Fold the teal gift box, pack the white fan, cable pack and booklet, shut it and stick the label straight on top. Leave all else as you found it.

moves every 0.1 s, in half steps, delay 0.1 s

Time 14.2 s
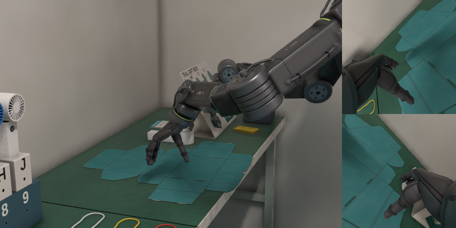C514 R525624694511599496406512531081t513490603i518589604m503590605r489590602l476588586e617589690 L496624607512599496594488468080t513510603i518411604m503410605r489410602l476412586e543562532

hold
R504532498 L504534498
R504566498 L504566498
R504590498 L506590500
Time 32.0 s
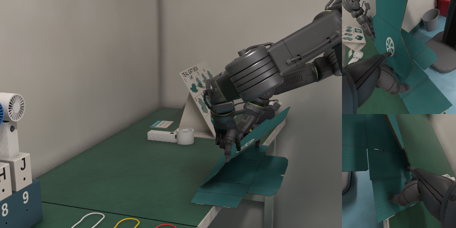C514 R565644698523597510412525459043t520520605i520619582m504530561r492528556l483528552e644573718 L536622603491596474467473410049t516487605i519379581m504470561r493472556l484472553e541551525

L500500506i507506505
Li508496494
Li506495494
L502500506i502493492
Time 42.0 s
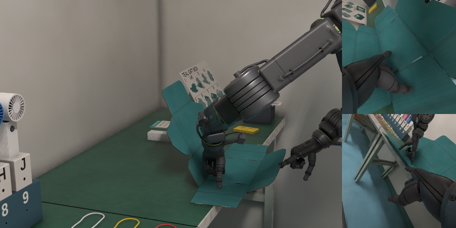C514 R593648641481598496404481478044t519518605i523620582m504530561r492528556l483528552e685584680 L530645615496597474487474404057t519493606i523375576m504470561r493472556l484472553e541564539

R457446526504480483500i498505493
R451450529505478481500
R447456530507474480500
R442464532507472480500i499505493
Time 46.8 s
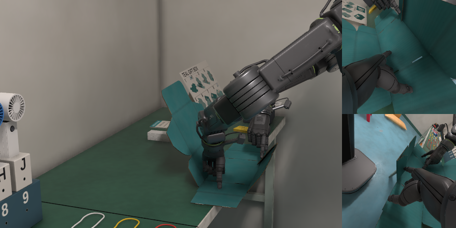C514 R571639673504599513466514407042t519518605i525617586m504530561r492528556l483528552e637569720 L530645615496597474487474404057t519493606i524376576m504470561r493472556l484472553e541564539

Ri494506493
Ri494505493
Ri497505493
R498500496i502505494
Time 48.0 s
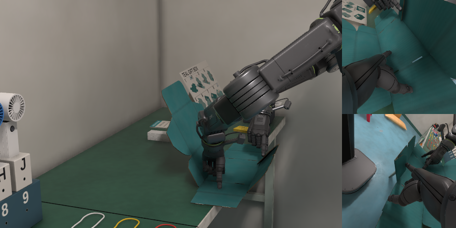C514 R571640673504599513466514407047t519518605i530626573m504530561r492528556l483528552e637570720 L530645615496597474487474404057t519493606i524376576m504470561r493472556l484472553e541564539

R462486544500508500500i496496506
R454486577500510500500i502494508
R457490606500510500500i503495507
R467496626502508499500i502497504
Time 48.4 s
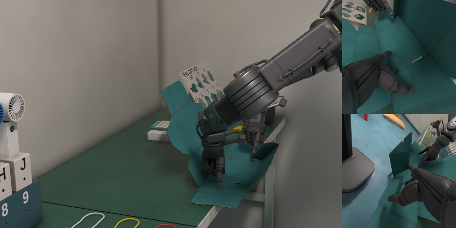C514 R567638679505599513463514408046t519518605i520624577m504530561r492528556l483528552e636569721 L530645615496597474487474404057t519493606i524376576m504470561r493472556l484472553e541564539

R473502636
R463506632
R442510623501502502500
R418518600
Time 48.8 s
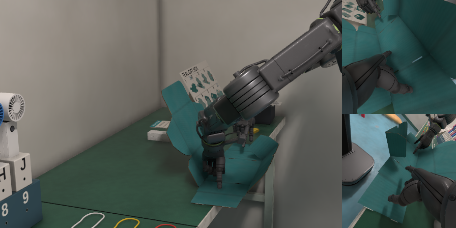C514 R561639699506599513460514409044t519518605i522621581m504530561r492528556l483528552e634566723 L530645615496597474487474404057t519493606i524376576m504470561r493472556l484472553e541564539

R400528573
R410524522
R432514471e428508467
R477496449
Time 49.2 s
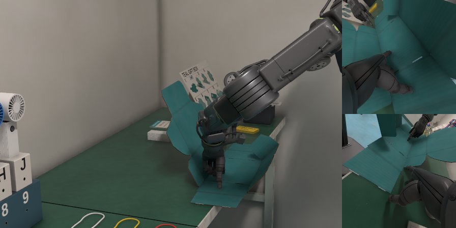C514 R547642713506599512459513410044t519518605i522621581m504530561r492528556l483528552e619569717 L530645615496597474487474404057t519493606i524376576m504470561r493472556l484472553e541564539

R519480451
R549474456
R558472452500502500500
R552476442500506500500i501500499
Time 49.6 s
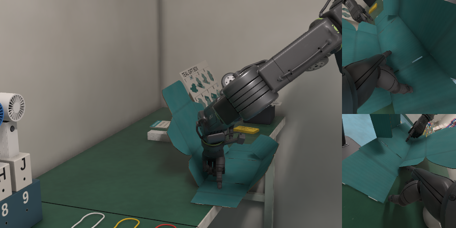C514 R547641706505599513459514410044t519518605i522620582m504530561r492528556l483528552e620568718 L530645615496597474487474404057t519493606i524376576m504470561r493472556l484472553e541564539

R539480430500510500500i502500499
R520484423499512498500i503501498
R504488420497512499500i503502498
R484494422497510499500
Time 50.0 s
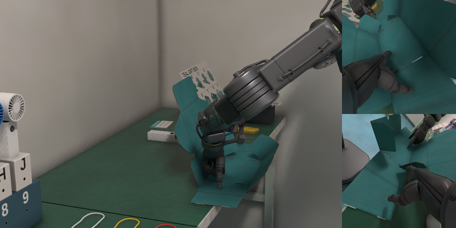C514 R554638697506599514455515412044t519518605i523620582m504530561r492528556l483528552e628567721 L530645615496597474487474404057t519493606i524376576m504470561r493472556l484472553e541564539

R467500429498510501500i500500501
R450508440500510500500i498500501
R440516453500510500500i496500501
R450516468i495500500
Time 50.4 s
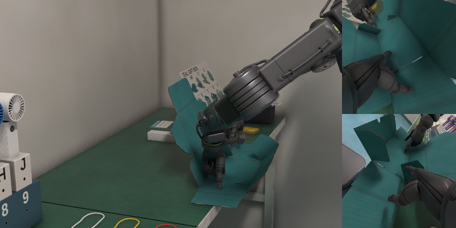C514 R550638685507599512450514415044t519518605i524620582m504530561r492528556l483528552e625570718 L530645615496597474487474404057t519493606i524376576m504470561r493472556l484472553e541564539

R469510482i496501499
Ri498504494
Ri502504493
Ri505504494
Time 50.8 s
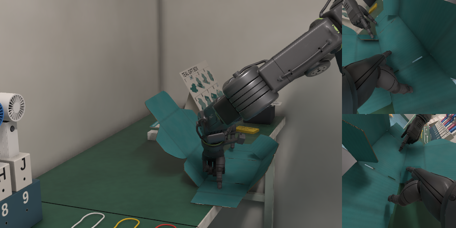C514 R543640682507599512448514416045t519518605i519622580m504530561r492528556l483528552e619572714 L530645615496597474487474404057t519493606i524376576m504470561r493472556l484472553e541564539

Ri508504494
Ri508504493
R502498499i506503493
R522492500502498499500i498498502
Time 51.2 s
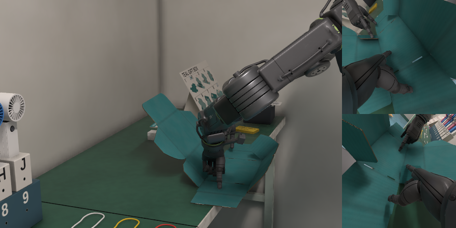C514 R543640682507599512448514416047t519518605i527625575m504530561r492528556l483528552e619572714 L530645615496597474487474404057t519493606i524376576m504470561r493472556l484472553e541564539

R548484500506494498500i495497505
R571486504514492492500i494498504
R582496505521490487500
R569514504519490488500i499500500
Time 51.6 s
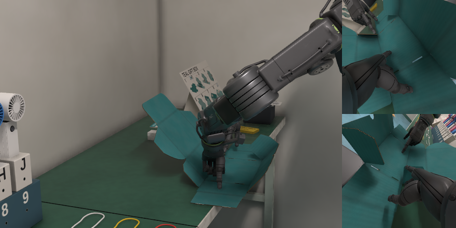C514 R549638682508599515450517415045t519518605i524622580m504530561r492528556l483528552e623571717 L530645615496597474487474404057t519493606i524376576m504470561r493472556l484472553e541564539

R546528501513494490500i500499501
R523538499509496494500i500498502
R510544498 L500508489
R504536498 L501480487
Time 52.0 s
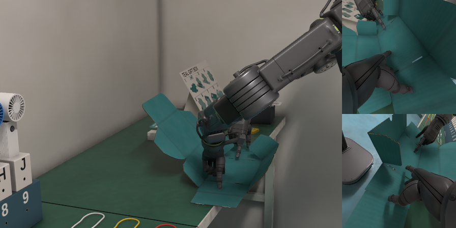C514 R558641684512596524454527415045t519518605i523621581m504530561r492528556l483528552e627570718 L530645615496597474487474404057t519493606i524376576m504470561r493472556l484472553e541564539

L501444482496500502500
Ri499497503 L502438452500498500500t500494499i498505506
Ri499496505 L501456413506496500500i499498498
Ri498495506 L503480391508494499500i500495495
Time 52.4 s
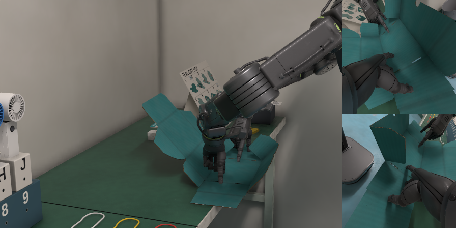C514 R558644683512596524455526415046t519518605i523622580m504530561r492528556l483528552e626571717 L530639612496596473487473404051t520492606i523385587m504470561r493472556l484472553e541561535

Ri498494507 L503492417
Ri498494508 L502496452
Ri499494508 Lt500501500i500499499
hold
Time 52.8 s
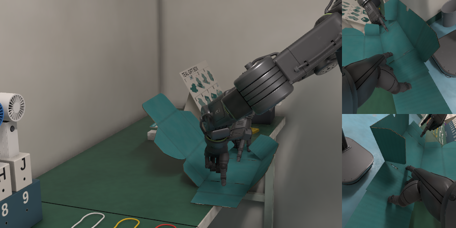C514 R558644683511597523455525415046t518517605i522621581m504530561r492528556l483528552e627572717 L531637598497597477490477403049t520487605i522380582m504470561r493472556l484472553e545557522

hold
L500500500
R500500500500500500500
Li500500499
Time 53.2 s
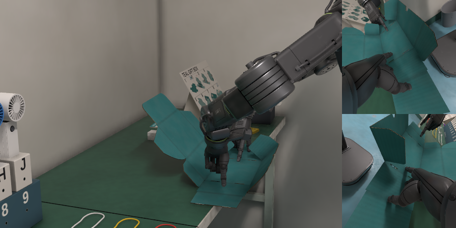C514 R558644683511597522455524414046t519517605i522620582m504530561r492528556l483528552e627572717 L531637598497597477490477403050t520488605i522379581m504470561r493472556l484472553e546556522

Ri501504495
Li500500499
Ri500505494 Li500500501
R504506500506500498500i500504493 L504498483503498501500i500500501
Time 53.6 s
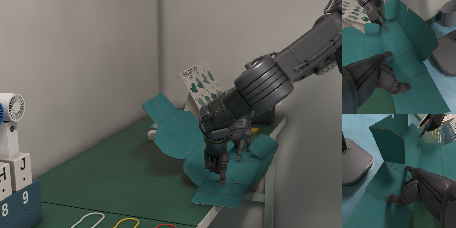C514 R557644683511597521455524414046t519517605i523622579m504530561r492528556l483528552e627571717 L531637598497597477490477403050t520488605i523379581m504470561r493472556l484472553e546556522

R508512503509500496500i500500499 L505498455506496500500
R509516505511502495500i500499502 L516500427510492498500
Ri500499501 L516502433i500500499
R500498500498500501500i500500499 L498498516498502501500
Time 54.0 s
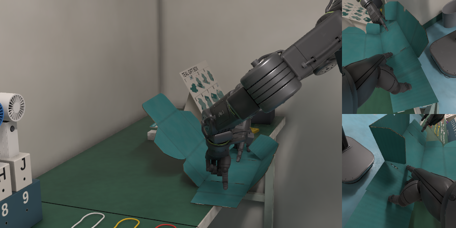C514 R558644683513596525455528415046t518518605i523625576m504530561r492528556l483528552e626572717 L532637591498598480492480402050t520488605i522379582m504470561r493472556l484472553e548554517

R500498500i500498503 L491498542i500499498
Ri501493508
Ri501489512 Li500497496
Ri500489511
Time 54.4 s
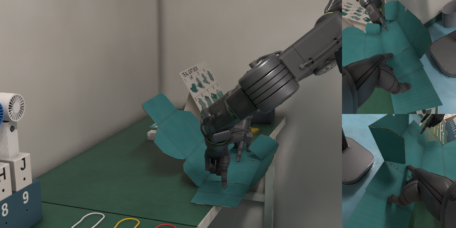C514 R557644683512596523455526415046t520518605i523623579m504530561r492528556l483528552e626572717 L531637595498598479491479403049t520488605i522381583m504470561r493472556l484472553e548555518

R504502500i499488512 L508500482503498501500
R508510503504500498500 L523504435506492500500
R509516507i499491509 L545510393510484498500
R509516507i499492508 L551512397510482498500
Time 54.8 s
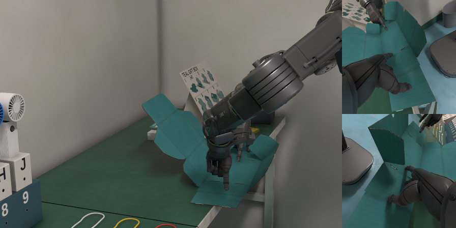C514 R557644683512597523454525415044t519518605i523620582m504530561r492528556l483528552e627571717 L533637589498598481493480402050t520488605i522380582m504470561r493472556l484472553e549554516

L538508435506488500500
R500500500500500500500i500492508 L487496531498506501500
L474492552
R499500503i503492508 L478492546496508500500
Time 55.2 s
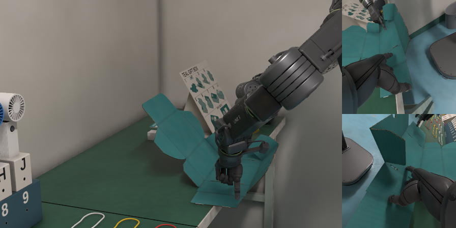C514 R558644682511597522454525415044t518518605i521620582m504530561r492528556l483528552e627572717 L536638582499599483497483401050t520488605i522380582m504470561r493472556l484472553e555550507

Ri504494506
Ri503495505 L501496502498500501500
R507504501506500498500i501497503 L521502476501494502500
R509512507507500497500i500498501 L555514432504482500500
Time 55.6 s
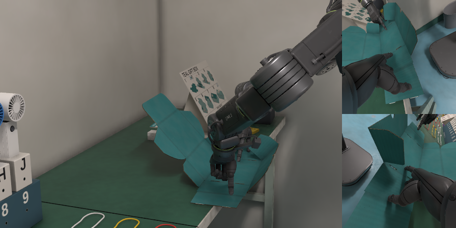C514 R557644683511597521454524415044t519518605i524619583m504530561r492528556l483528552e627572717 L534637586499598482495482402050t520488605i522380582m504470561r493472556l484472553e552552511

R510516509509500494500i499500500 L577520413508478499500
R502498499500500500500i498499500 L502498499500500500500
Ri498498502
Ri499497504
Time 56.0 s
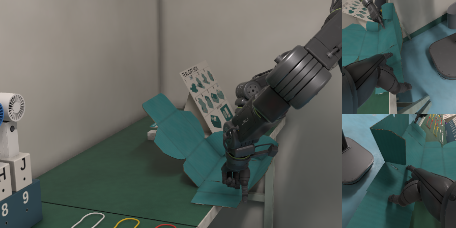C514 R558644683512597523454526415044t519519605i521621580m504530561r492528556l483528552e627572717 L540639579499599484501484401050t520488605i522380582m504470561r493472556l484472553e558549504

R497500503i501497504
Ri501496505
Ri501497504
R505504502504500498500 L545516473503492501500
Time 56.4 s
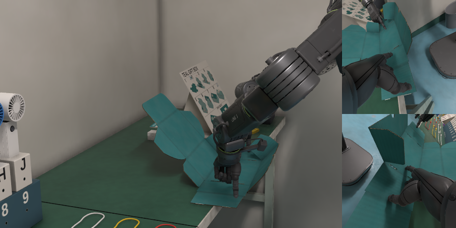C514 R558644683511597522454524415044t519518605i523620582m504530561r492528556l483528552e627572717 L537638583499598482498482402050t520488605i522379582m504470561r493472556l484472553e555551508

R507514506506500498500i500499502 L610542431506478500500
R509516505507500497500i500499500 L624542428508476499500
R502498499500500500500i500504495 L494494507500502500500
Ri499505493
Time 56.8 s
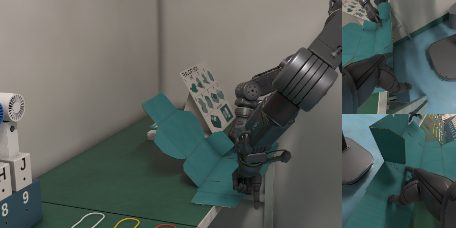C514 R558644683512597523454526415044t518519605i522621581m504530561r492528556l483528552e627572717 L550643574500599485507485401050t520488605i522379581m504470561r493472556l484472553e561550502

Ri502504493
Ri501502497
Ri500498502
Ri500498503
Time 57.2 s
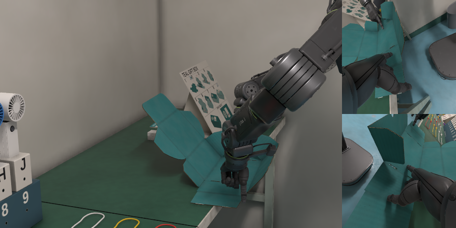C514 R557644683512597522454525415047t521518605i523625576m504530561r492528556l483528552e627572717 L541640580500599483502483402050t520488605i522379581m504470561r493472556l484472553e557551505

R507504501503500501500i500498503
R508512503504500498500
R509514505506498498500
Ri500501499
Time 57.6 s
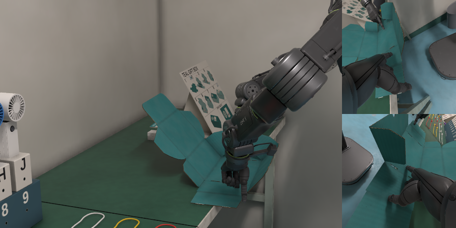C514 R558644683512597523454526415046t519518605i523623579m504530561r492528556l483528552e627572717 L541640580499599483502483401050t520488605i522379581m504470561r493472556l484472553e557551505

Ri501502497
Ri502502496
Ri503502496
Ri504502497
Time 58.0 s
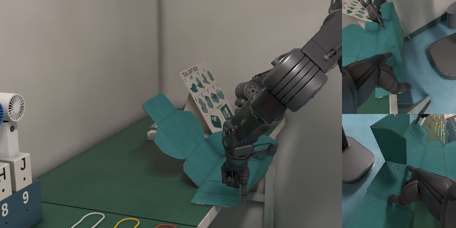C514 R558644683512596525455528415046t519519605i522625576m504530561r492528556l483528552e627572717 L541640579499599483502483401050t520488605i522379581m504470561r493472556l484472553e557551506

Ri504502495
hold
Ri496495507 L502498499
Ri494495507 L521504478502494499500
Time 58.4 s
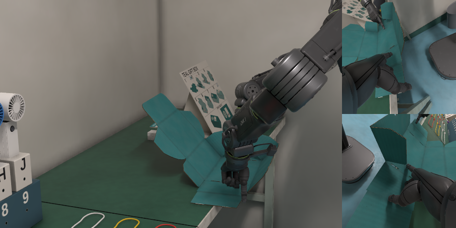C514 R558644683512596525455528415047t519519605i526626574m504530561r492528556l483528552e627572717 L541640579499599483502483401050t520488605i522379581m504470561r493472556l484472553e557551506

Ri492495506 L548510453506488500500
Ri492497504 L573518457506486500500
Ri493499501 L586524482504488500500
Ri495501499 L562514516
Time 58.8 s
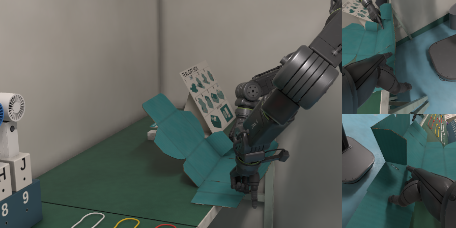C514 R558644683512596524455527415046t517518605i521624577m504530561r492528556l483528552e627572717 L548642574500599486507486401050t520488605i522379581m504470561r493472556l484472553e561549502

Ri498502497 L525498540501500497500
L485480547502506499500i503495494
L459472543500510500500
Ri506495507 L447470539500514500500i501497495
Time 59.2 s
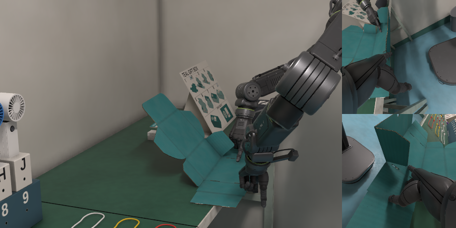C514 R558645683512596525455527415047t518519605i519626574m504530561r492528556l483528552e627572717 L552642579501599486507486401051t520488605i523378579m504470561r493472556l484472553e562552502

R503508503500502500500i510493509 L443470540500518500500i500498496
Ri512491510 L449472551500522500500i498499498
Ri512491510 L461476563500524500500i497503503
Ri511490510 L476482573500526500500i496505506
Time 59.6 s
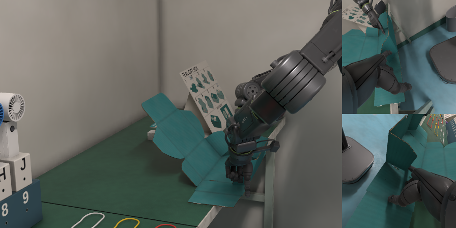C514 R558645683512596524454527415047t519517605i524624577m504530561r492528556l483528552e627572717 L543638585499599486497486401051t520488605i524377578m504470561r493472556l484472553e557552506

Ri507489511 L490488577500526500500i496507508
L507494575500526500500i497505506
L522502571500526500500i500504506
L540512561500522500500i503500502
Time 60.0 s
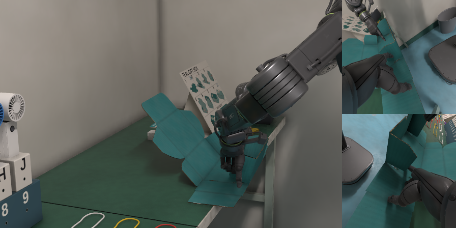C514 R558644683512597523454526415047t519517605i527623578m504530561r492528556l483528552e627572717 L541636597498599486483486402047t520488605i519385587m504470561r493472556l484472553e551556515

L550522549501520502500i507494494
L544520534i508492491
L529512518i507495494
L516504507500504500500i503495494
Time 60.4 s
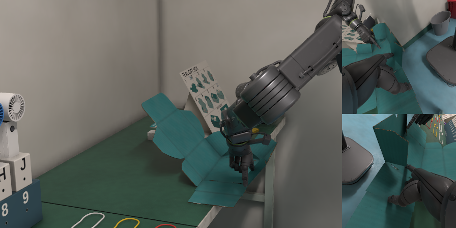C514 R558644683512597523454526415047t519517605i527623579m504530561r492528556l483528552e627572717 L548639604496599487473486405050t520488605i526380583m504470561r493472556l484472553e549561521

Li498495494
L503500501i493495493
Li490495493
Li491498496
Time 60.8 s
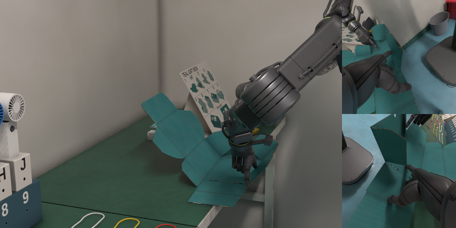C514 R558644683512597523454526415047t519517605i528622579m504530561r492528556l483528552e627572717 L549639605496599487472486405052t520488605i522375576m504470561r493472556l484472553e549562522

Li500504505
Li504505508
Li507507509
Li509509510
